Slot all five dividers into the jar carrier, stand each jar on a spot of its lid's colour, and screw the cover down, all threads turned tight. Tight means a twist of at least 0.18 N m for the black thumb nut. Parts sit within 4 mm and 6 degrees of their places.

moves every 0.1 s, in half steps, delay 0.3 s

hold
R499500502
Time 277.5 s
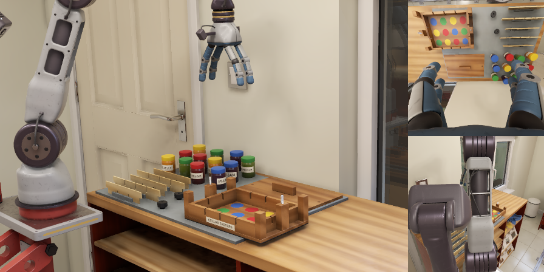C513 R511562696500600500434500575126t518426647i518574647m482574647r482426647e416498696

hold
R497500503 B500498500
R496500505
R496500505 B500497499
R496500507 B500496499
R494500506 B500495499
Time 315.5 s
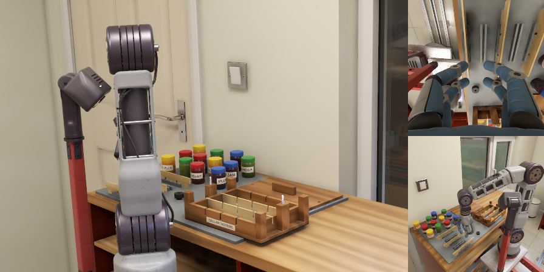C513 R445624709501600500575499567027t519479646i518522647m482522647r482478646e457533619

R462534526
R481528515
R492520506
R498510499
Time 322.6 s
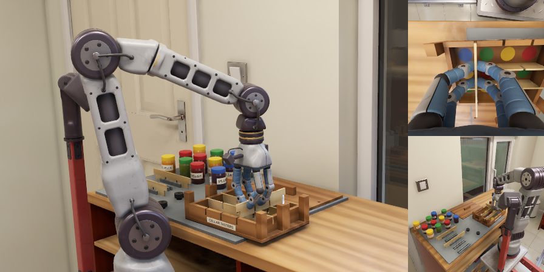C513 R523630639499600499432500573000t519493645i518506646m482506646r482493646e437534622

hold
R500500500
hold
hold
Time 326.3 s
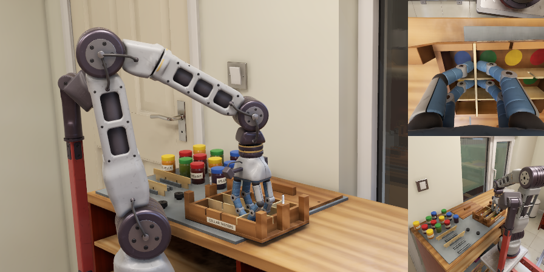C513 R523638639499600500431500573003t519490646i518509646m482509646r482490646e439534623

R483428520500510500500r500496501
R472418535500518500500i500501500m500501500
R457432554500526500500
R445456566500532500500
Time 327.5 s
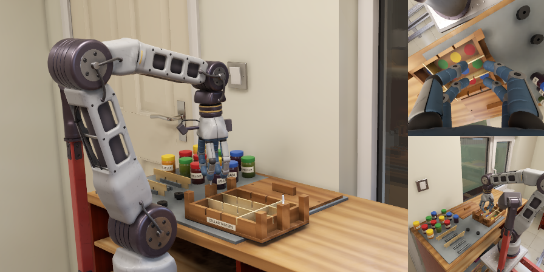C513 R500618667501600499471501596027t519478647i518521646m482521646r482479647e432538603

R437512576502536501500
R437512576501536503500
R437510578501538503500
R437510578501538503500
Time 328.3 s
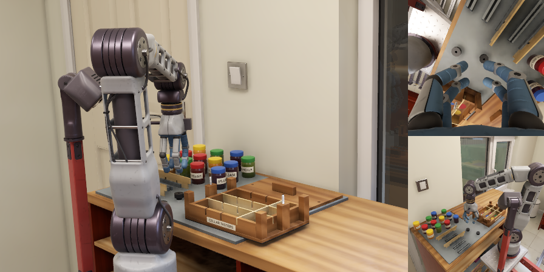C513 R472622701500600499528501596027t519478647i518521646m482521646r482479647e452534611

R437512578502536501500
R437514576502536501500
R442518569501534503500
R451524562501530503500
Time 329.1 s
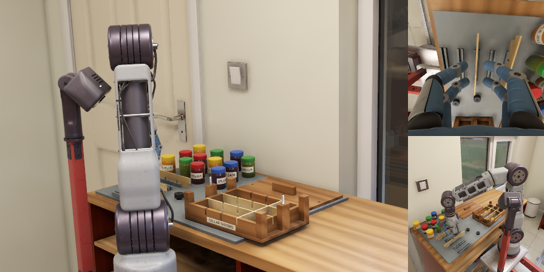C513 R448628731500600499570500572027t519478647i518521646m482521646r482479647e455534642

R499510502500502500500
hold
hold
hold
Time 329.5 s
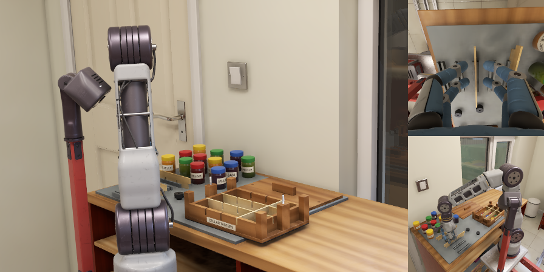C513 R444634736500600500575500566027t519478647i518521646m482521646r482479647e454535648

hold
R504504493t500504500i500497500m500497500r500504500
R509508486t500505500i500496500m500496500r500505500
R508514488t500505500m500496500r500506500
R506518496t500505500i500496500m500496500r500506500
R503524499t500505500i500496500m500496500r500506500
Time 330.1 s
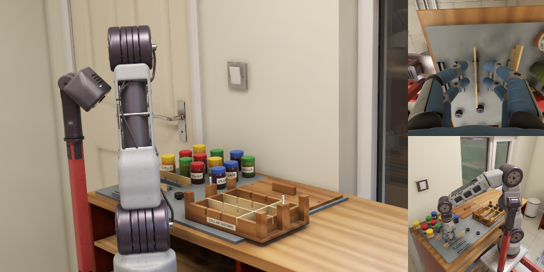C513 R444634735500600500575500566026t519479647i518521646m482521646r482479647e454535648

R501524498t500505500i500496500m500496500r500506500
R500518500t500505500i500496500m500496500r500506500
R500510500t500505500i500496500m500496500r500506500
Rt500505500i500496500m500495500r500506499
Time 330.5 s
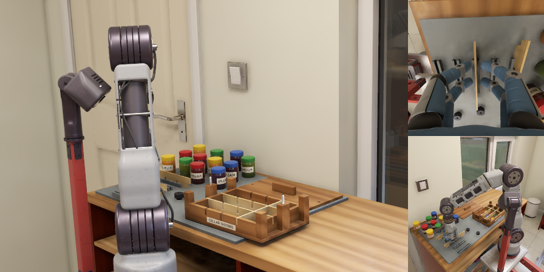C513 R446637734500600500575500566016t519485647i518517646m482517646r482486647e454535648

Rt500505500i500496500m500495500
R500500500i500496500m500499500r500501499
Rt500505497i500492497m500491496r500509496
Rt500516491i500477488m500476487r500525486
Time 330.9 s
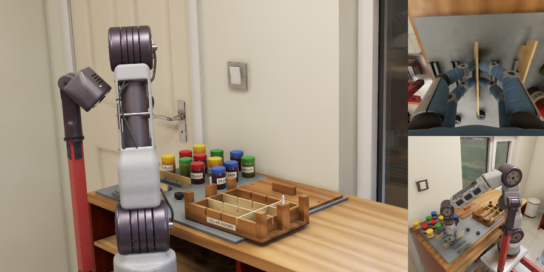C513 R446641733500600500575500566003t519492647i518512646m482512647r482493647e454535649

Rt500526483i500464476m500463476r500537474
R500496500t500527482i500462473m500461473r500539471
R500480500m500462473
R503458499500498500500
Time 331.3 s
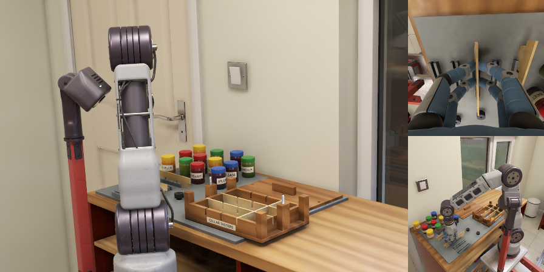C513 R446641733500600500575500566000t519495646i518509646m482509646r482495646e454535649

R507432492500494500500
R517414480500488500500
R535418457500476500500
R553438435500466500500
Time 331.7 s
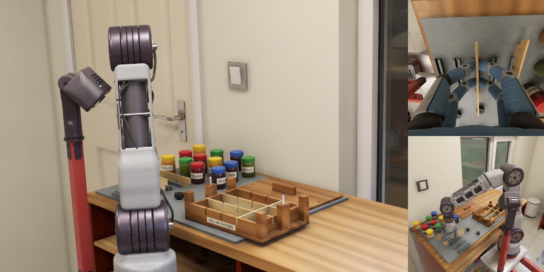C513 R446634733500600500574500567000t519496645i518509646m482509646r482496646e454534647

R563460422500458500500
R567474417498454499500
R570482413498454499500
R570488413499454497500
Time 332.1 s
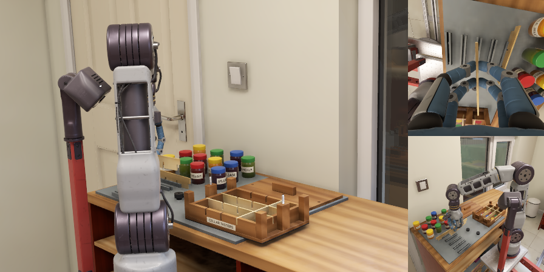C513 R455619722500600501560500580000t519496645i518509646m482509646r482496646e456533633

R570490413499452497500
R570492413498452499500
R570494413498452499500
R570494413499452497500
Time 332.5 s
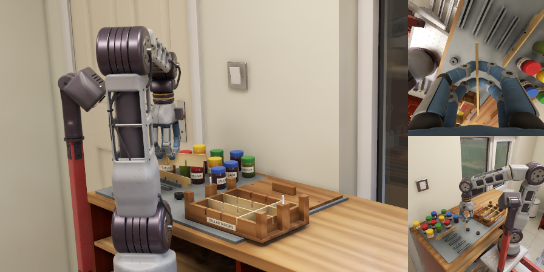C513 R467615706499600501534500594000t519496645i518509646m482509646r482496646e454533614

R572492414499452497500
R572494414499452497500
R573498412499452497500
R571502411497452497500
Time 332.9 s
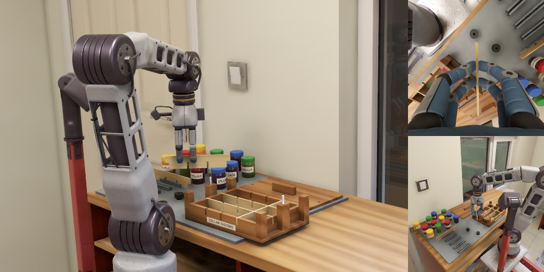C513 R484613686499600501494499600000t519496645i518509646m482509646r482496646e445536601

R572508414497452497500
R571516416497454497500
R565530422498458499500
R555540434498464499500
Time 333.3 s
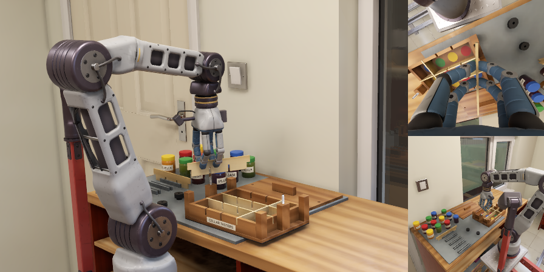C513 R497613669499600501464499593000t519496645i518509646m482509646r482496646e432538601

R538546453497474497500
R522546471497484497500
R513538487
R506526496
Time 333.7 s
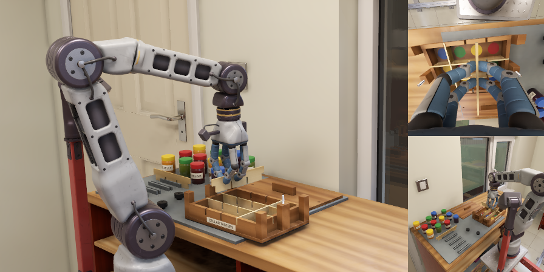C513 R511619652499600501435498576000t519496645i518509646m482509646r482496646e427537612

hold
R500504500
Rt500525484i500462473r500537472
hold
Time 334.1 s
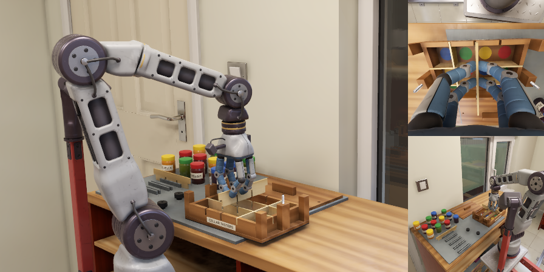C513 R513626649500600500432500573000t519496645i518509646m482509646r482496646e429536615

hold
R503502499
R503506497499498502500
R504508495497498503500
R504508495497500503500
R503510497
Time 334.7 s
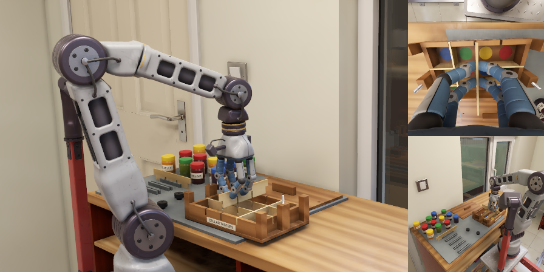C513 R514627649500600500432500573000t519496645i518509646m482509646r482496646e429536615

R503510499
R502506501
R503504503
R503504503
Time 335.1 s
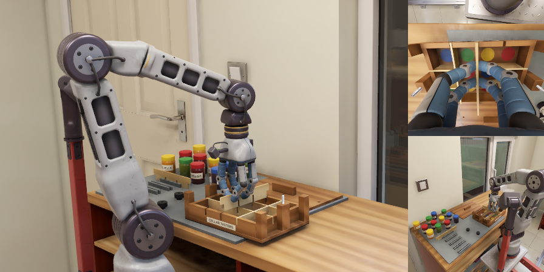C513 R514629648498600498432500573000t519496645i518509646m482509646r482496646e431536617

R503504503501500498500
R501506503
R500508500503500497500
R498508499
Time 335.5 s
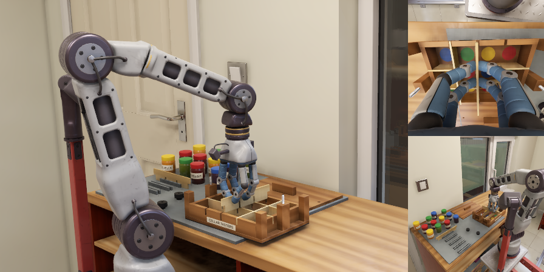C513 R515630648498600498432500573000t519496645i518509646m482509646r482496646e432535617

R498506499
hold
hold
hold
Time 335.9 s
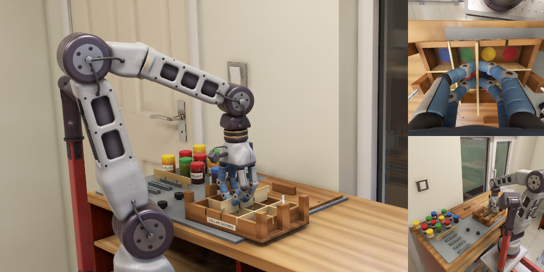C513 R515631648500600500432500573000t519496645i518509646m482509646r482496646e431536617

R500502500
R500506500
R500510500
R500512500
R498510499
R497506501
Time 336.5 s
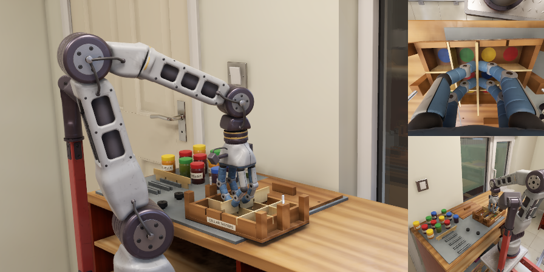C513 R515632648500600500432500573000t519496645i518509646m482509646r482496646e432536617

R497504503
R497504503
R497504503
R500504500i500462471m500462472r500537473
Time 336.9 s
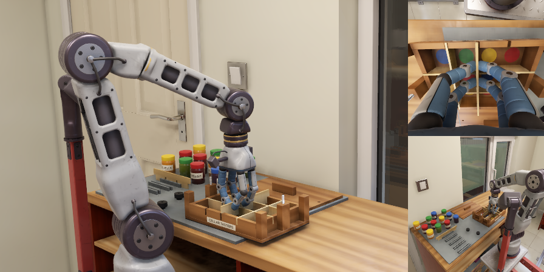C513 R515634648500600500432500573000t519496645i518509646m482509646r482496646e432535617

R503504499
hold
hold
hold
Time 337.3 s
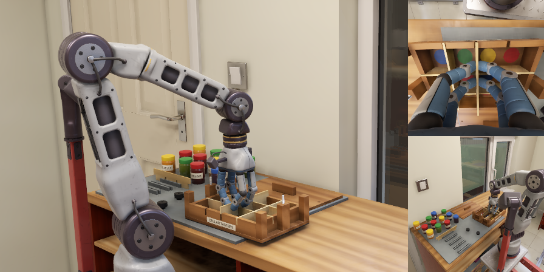C513 R514635649500600500432500573000t519496645i518509646m482509646r482496646e432535617

R500504500
R500510500
R500512500
R500512500
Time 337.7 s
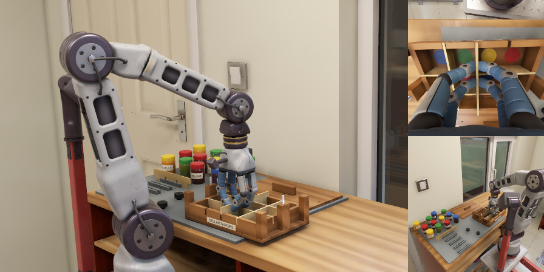C513 R514635649500600500432500573000t519496645i518509645m482509646r482496646e433535617

R500512500
R498512499
hold
hold
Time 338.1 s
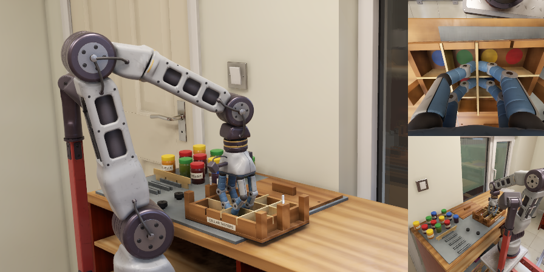C513 R514637649500600500432500573000t519496645i518509645m482509646r482496646e434535617

R500504500
hold
Rt500520488i500468479m500468479r500531480
R500502500t500508496i500486494m500486494r500513494
Rt500499500i500500501m500500501r500501500
R500502500i500501500m500501500r500499500
R500502500
R500500500t500500499i500500499m500500499r500500499
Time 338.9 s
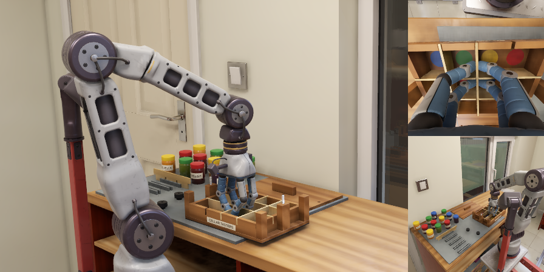C513 R514638649500600500432500573000t519495645i518509645m482509646r482496646e434535618

Rt500498499i500501499m500501499r500499499
R500498500t500492500i500506500m500506500r500492500
R500494500t500487501i500512500m500511500r500486500
R499474502t500488501i500511501m500511501r500486501
R496450505500502500500i500506501m500506501r500492501
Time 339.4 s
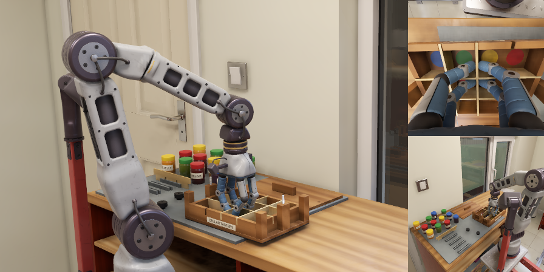C513 R514638649500600500432500573004t519492645i518512646m482512646r482492646e434535618

R489428520500510500500
R479416538500518500500i500499500m500499500r500499500
R468428561500528500500m500499500
R457452581501536503500
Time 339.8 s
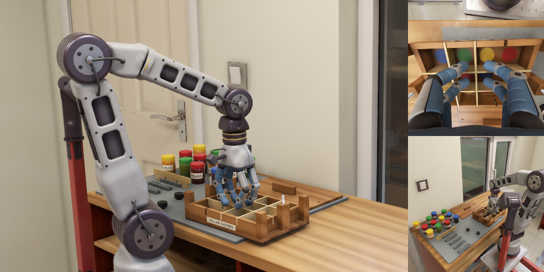C513 R514631650500600500433500574028t519479646i518523647m482522647r482479647e431536616

R453478592501542503500
R450496597502544501500
R447506599502544501500
R447510599501544503500
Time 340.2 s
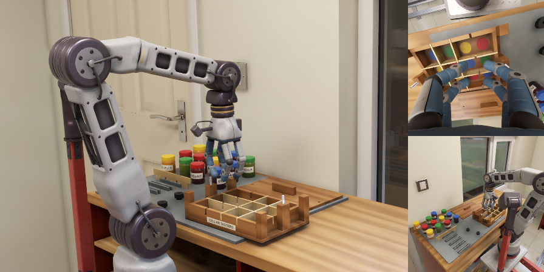C513 R508618661501600500447501585027t519479646i518522647m482522647r482479647e430537609

R449510599501544503500
R449510599502546501500
R449510599504546501500
R449510599504544501500
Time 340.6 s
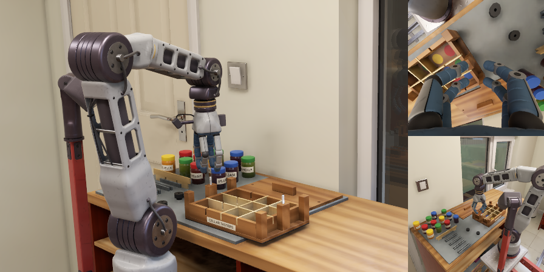C513 R495618685500600499481501598027t519479646i518522646m482522647r482478647e442535607

R450510597501544503500
R449510599501544503500
R449510599502544501500
R447510599502546501500
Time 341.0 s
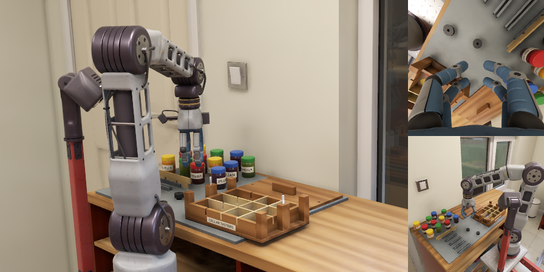C513 R484620705501600499514500599027t519479646i518522646m482522647r482478647e453533617

R447510599502546501500
R449510599502544501500
R453512594502540501500
R458516583501538503500
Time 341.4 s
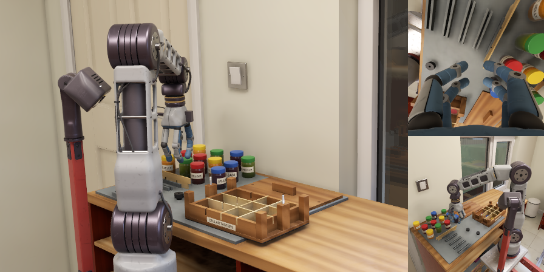C513 R473621726501600499546500589027t519479646i518522646m482522647r482478647e457533634

R466522567501530503500
R474526548502522501500
R484524529502512501500
R494520513502506501500
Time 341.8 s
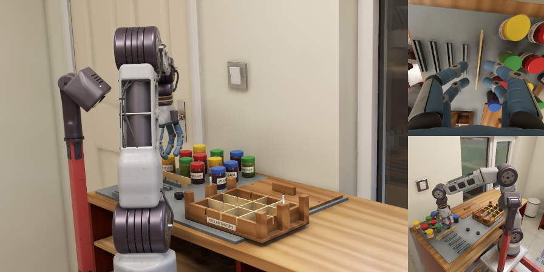C513 R464624745500600499569501572027t519479646i518522646m482522647r482478647e458536652

R499512504
hold
R500500500
hold
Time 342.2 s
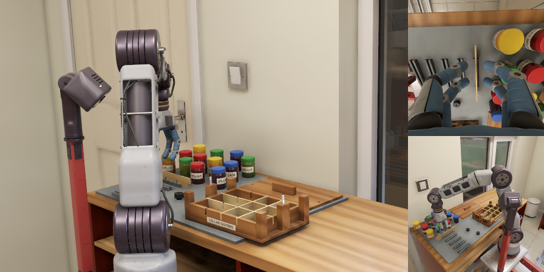C513 R461629750500600500575500566027t519479646i518522646m482522647r482478647e457538660

hold
R506510494t500502500i500497500m500497500r500503500
R510520489t500504500i500495500m500495500r500505500
R507530490m500495500r500505500
R504536495t500504500i500495500m500495500r500505500
R503538499t500504500i500495500m500495500r500505500
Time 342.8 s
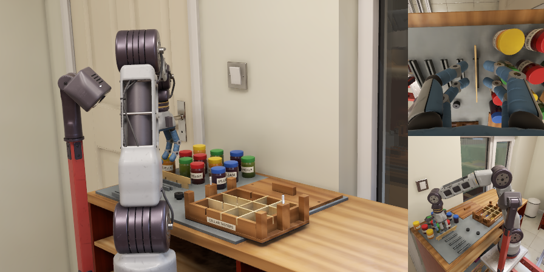C513 R461630750500600500575500566026t519479646i518521646m482521647r482479647e457538659

R503534499t500504500i500495500m500495500r500505500
R501526498t500504500i500495500m500495500r500505500
R500516500t500504501i500495500m500494500r500505500
Rt500504501i500495500m500494500r500505500
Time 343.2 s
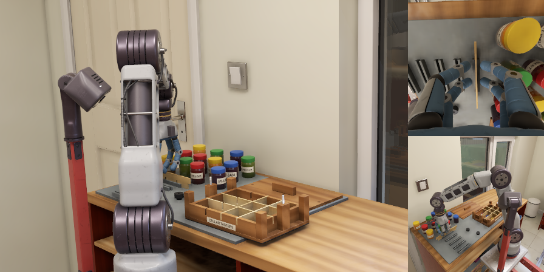C513 R462636748500600500575500566016t519484646i518516647m482516647r482484647e458538661

R500502500t500505500i500495500m500494500r500505500
Rt500506500i500495500m500499500r500501500
Rt500506497i500493497m500491496r500508496
Rt500516492i500477487m500475486r500524487
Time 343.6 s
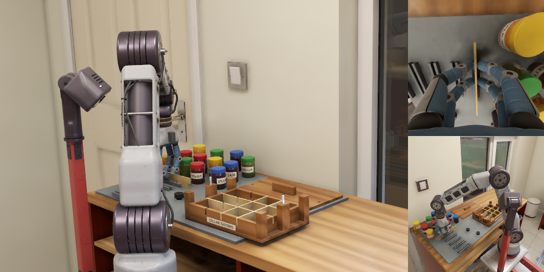C513 R463641748500600500575500566005t519489647i518510647m482510647r482490647e458539662

Rt500525484i500464474m500463474r500536475
R500498500t500528482i500461471m500460470r500540471
R500482500
R500462500r500538472
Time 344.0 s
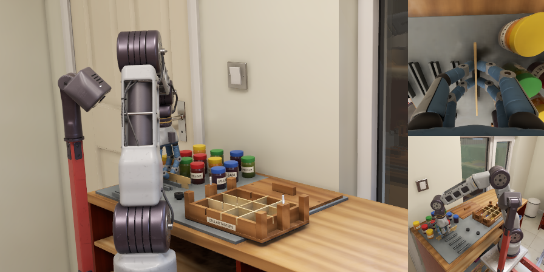C513 R463641748500600500575500566000t519492647i518507647m482507647r482492646e458539662

R502434494500498500500
R507414485500492500500
R519414462500480500500
R531432436498468499500
